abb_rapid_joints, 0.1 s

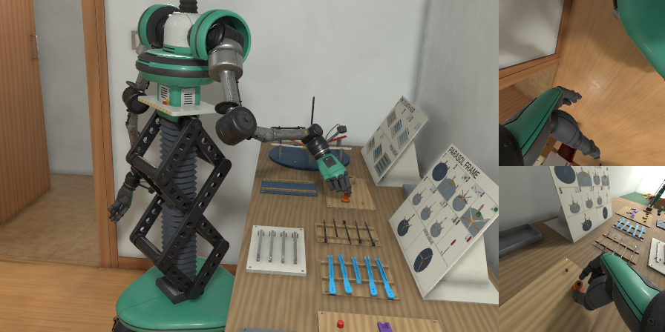R joints -23 37 5 107 -8 -82 132, 326 -511 806, 40 -14 -90, -35 -94 -1, 12, tips 15 28 124, 15 67 126, 7 43 74, -10 40 66, -22 39 59. L joints -21 13 -3 32 3 -36 32, -163 356 489, -84 -16 -51, -37 -53 76, 96, tips 15 12 123, 21 -106 124, 4 -106 125, -13 -107 122, -28 -104 102. Torso joints 348. Base. Camera -861 -1580 1426, 56 76 -33, 81 -58 4
T_ROB_R: MoveAbsJ [-22.6,37.2,4.7,106.6,-7.7,-81.7,132.2], vmax, fine, tool0;
T_ROB_R: g_MoveTo 12.4;
T_ROB_R: Set_thumb [15.1,27.7,124.1];
T_ROB_R: Set_index [14.9,67.0,125.5];
T_ROB_R: Set_middle [6.6,43.3,74.3];
T_ROB_R: Set_ring [-10.2,40.3,65.8];
T_ROB_R: Set_little [-21.5,38.9,59.3];
T_ROB_L: MoveAbsJ [-21.3,13.0,-3.4,32.0,3.3,-36.1,31.9], vmax, fine, tool0;
T_ROB_L: g_MoveTo 96.0;
T_ROB_L: Set_thumb [15.1,12.0,123.1];
T_ROB_L: Set_index [21.1,-105.7,124.2];
T_ROB_L: Set_middle [4.0,-106.2,125.3];
T_ROB_L: Set_ring [-12.5,-106.9,121.5];
T_ROB_L: Set_little [-28.1,-104.4,102.2];
Set_torso [348.1];
Set_base [0.0,0.0,0.0];

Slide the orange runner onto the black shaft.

T_ROB_R: MoveAbsJ [-22.1,37.7,3.2,104.8,-7.9,-80.5,133.7], vmax, fine, tool0;
T_ROB_R: g_MoveTo 12.3;
T_ROB_R: Set_thumb [15.1,27.8,124.0];
T_ROB_R: Set_index [14.8,66.5,125.5];
T_ROB_R: Set_middle [6.5,43.4,74.5];
T_ROB_R: Set_ring [-10.2,40.3,65.5];
T_ROB_R: Set_little [-20.7,39.0,59.2];
T_ROB_L: MoveAbsJ [-21.4,13.1,-3.4,32.2,3.3,-36.2,31.9], vmax, fine, tool0;
T_ROB_L: Set_thumb [15.0,11.9,123.1];
Set_base [-0.1,-0.1,0.0];
